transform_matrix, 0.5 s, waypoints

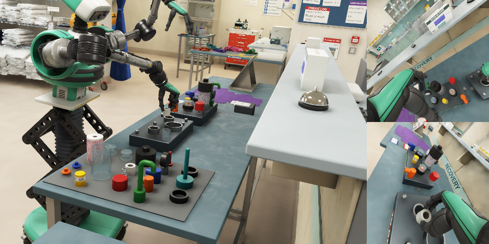R 457 7 117, -1 0 -100, 60 80 -1, 27, tips 16 25 124, 24 68 126, 6 68 125, -10 43 56, -22 42 51. L 427 252 447, 0 1 -100, -100 0 0, 96, tips 15 12 123, 21 -106 124, 4 -106 125, -13 -107 122, -28 -104 102. Base. Camera 819 -1459 575, -18 93 -33, 97 21 8
right matrix: -0.797 0.604 -0.012 0.457 0.604 0.797 -0.003 0.007 0.008 -0.010 -1.000 0.117; gripper: 0.027; thumb: 0.016 0.025 0.124; index: 0.024 0.068 0.126; middle: 0.006 0.068 0.125; ring: -0.010 0.043 0.056; little: -0.022 0.042 0.051
left matrix: 0.002 -1.000 0.001 0.427 -1.000 -0.002 0.005 0.252 -0.005 -0.001 -1.000 0.447; gripper: 0.096; thumb: 0.015 0.012 0.123; index: 0.021 -0.106 0.124; middle: 0.004 -0.106 0.125; ring: -0.013 -0.107 0.122; little: -0.028 -0.104 0.102
base: 0.000 0.000 0.000

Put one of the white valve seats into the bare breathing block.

right matrix: -0.796 0.606 -0.006 0.463 0.606 0.796 0.001 0.029 0.005 -0.003 -1.000 0.110; gripper: 0.013; thumb: 0.016 0.036 0.122; index: 0.023 0.062 0.124; middle: 0.006 0.062 0.123
left matrix: 0.002 -1.000 0.000 0.426 -1.000 -0.002 0.004 0.252 -0.004 0.000 -1.000 0.447
